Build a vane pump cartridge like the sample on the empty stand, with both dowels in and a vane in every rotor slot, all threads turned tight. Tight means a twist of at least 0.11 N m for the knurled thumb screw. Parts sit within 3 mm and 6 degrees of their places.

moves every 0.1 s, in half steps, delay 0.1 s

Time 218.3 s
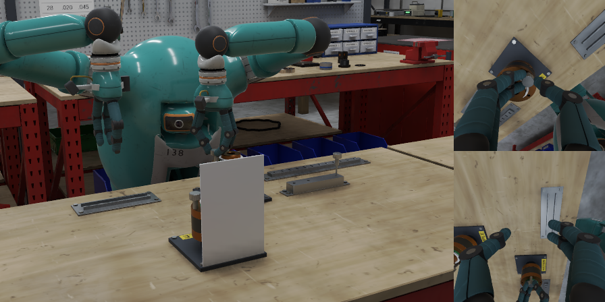C515 R441572554500600500455500589061t500460646i512538647m488538647e371527577 L493584580500600500419500558011t500515645i512487646m488486646e553528624

L502500502500614500500
L502500502500614500500e502510498
L502500502500614500500
L502500500500614500500t500492496i500505498m500507497
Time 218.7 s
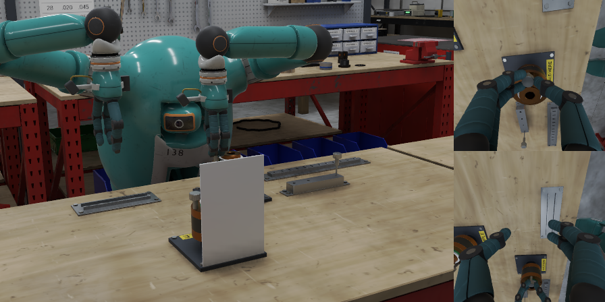C515 R441572554500600500455500589061t500460646i512538647m488538647e371526577 L493584580500600500490500599011t500515645i512487646m488486646e554531624

L502500500500614500500t500497499i500502499m500502499
L502498500500606500500t500501500i500499500m500499500
L500500500500568500500t500502500i500498500m500498500
L500500500t500503500i500497500m500497500
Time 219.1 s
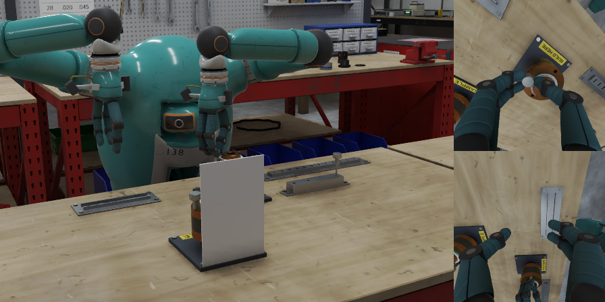C515 R441572554500600500455500589061t500460646i512538647m488538647e371526577 L493583580500600500563500578014t500516645i512485646m488485647e554534623

Lt500503500i500497500m500497500
Lt500503500
L500500500500492500500i500498500
L500500500500454500500t500501500m500499500
